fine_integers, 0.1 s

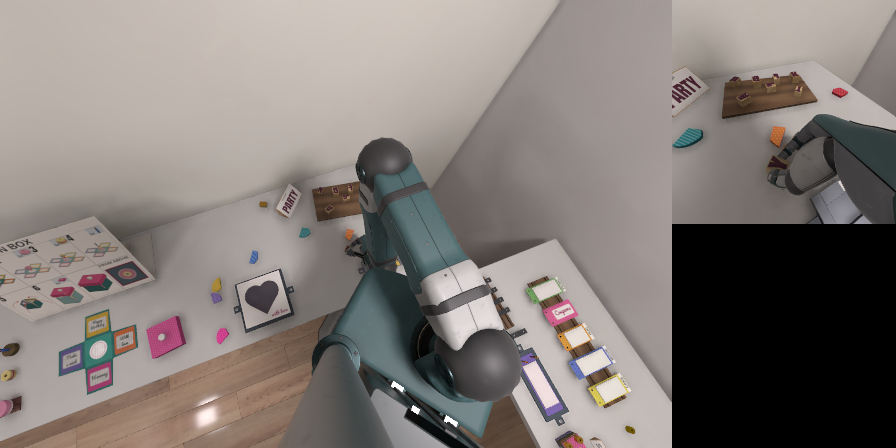R 244 293 45, -28 51 -82, 96 7 -28, 6, tips 16 32 124, 15 63 125, 7 44 68. Base. Head 31 69. Camera -12 202 984, 31 18 -93, 51 -86 0
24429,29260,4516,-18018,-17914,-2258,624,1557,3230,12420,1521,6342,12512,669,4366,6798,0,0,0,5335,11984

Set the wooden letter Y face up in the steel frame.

24347,27222,7361,-18831,-16201,-2487,0,1643,4252,12142,1671,5322,12219,669,4366,6498,18,0,1,5333,11983
